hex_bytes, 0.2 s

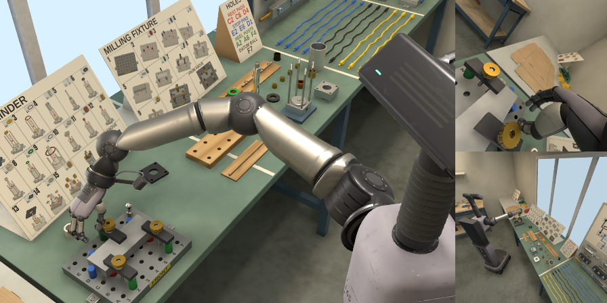R -304 880 769, -1 100 0, -67 -1 -74, 26, tips 14 25 103, 20 64 105, 5 63 105, -8 34 55. Base. Camera 1819, 0 65 76, 100 1 0

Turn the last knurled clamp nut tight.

7F777B7FD8008008009827F17D2803800800800800800800800800800800800800
